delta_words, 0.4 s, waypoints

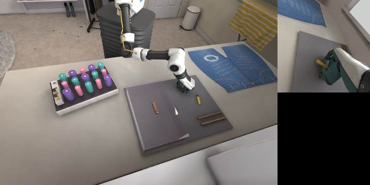R 320 614 467, 0 100 1, 96 0 -27, 5, tips 18 32 106, 19 59 108, 7 45 64, -10 41 58, -22 41 52. Base. Camera 621, 6 82 57, 100 -8 0

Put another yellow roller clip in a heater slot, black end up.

R left 1 up 30 near 8 tipaway 11 tipright 3 open 7t500496500i499507500m499499508r500500504l500499503 B500500500
